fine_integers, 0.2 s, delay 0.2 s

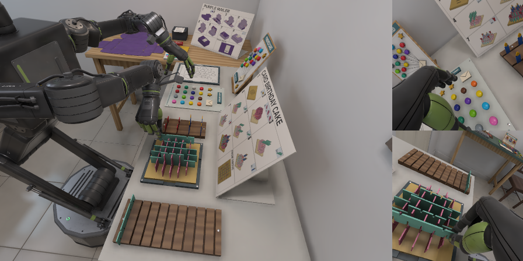R 451 5 92, 20 -4 -98, 0 -100 4, 0, tips 15 39 125, 17 52 126, 6 44 66, -10 42 58, -22 41 53. L 431 326 161, 0 -2 -100, -99 -12 1, 96, tips 15 12 123, 21 -106 124, 4 -106 125, -13 -107 122, -28 -104 102. Base. Camera 667 -439 591, -13 70 -70, 97 22 5
45144,532,9188,30875,0,3074,0,1494,3903,12466,1651,5186,12574,595,4394,6576,-1044,4173,5825,-2188,4084,5304,43072,32615,16095,23444,-20690,103,9600,1503,1198,12309,2111,-10566,12424,398,-10619,12530,-1256,-10690,12154,-2816,-10436,10222,0,0,0

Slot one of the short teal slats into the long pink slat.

45194,562,7797,30925,-8,2965,0,1694,4803,12166,1751,4586,12374,592,4390,6607,-1017,4158,5832,-2146,4083,5292,43068,32625,16050,23448,-20685,98,9600,1501,1195,12310,2112,-10563,12425,398,-10616,12531,-1257,-10692,12153,-2817,-10434,10224,-23,17,-2
